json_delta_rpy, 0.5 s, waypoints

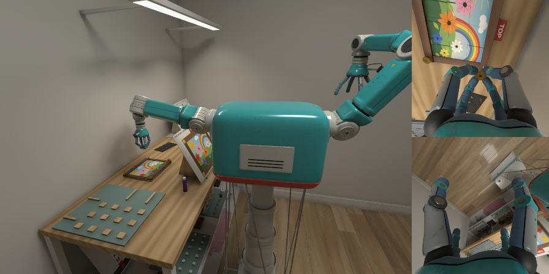R 277 -395 464, 0 0 -100, 0 100 0, 126, tips 0 -73 123, 72 0 123, 0 72 123, -72 0 123. L 289 743 120, -1 0 -100, -75 66 0, 16, tips 0 15 122, 15 0 122, 0 -14 122, -15 0 122. Base. Camera -875 34 654, 91 23 -35, 23 -97 -4

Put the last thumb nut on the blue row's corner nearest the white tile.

{"right": {"position": {"x": 0.7, "y": 0.4, "z": 0.1}, "rotation": {"roll": -0.1, "pitch": 0.0, "yaw": 0.0}, "index": {"index_x": -0.1, "index_y": 0.0, "index_z": 0.0}, "ring": {"ring_x": 0.1, "ring_y": 0.0, "ring_z": 0.0}}, "left": {"position": {"x": 29.6, "y": 10.8, "z": -25.9}, "rotation": {"roll": 0.6, "pitch": -0.2, "yaw": 42.6}, "grip": 0.01, "thumb": {"thumb_x": 0.0, "thumb_y": -6.8, "thumb_z": -3.0}, "index": {"index_x": -11.1, "index_y": 2.0, "index_z": -5.1}, "middle": {"middle_x": 0.0, "middle_y": 11.9, "middle_z": -6.0}, "ring": {"ring_x": 12.0, "ring_y": 2.0, "ring_z": -6.2}}}
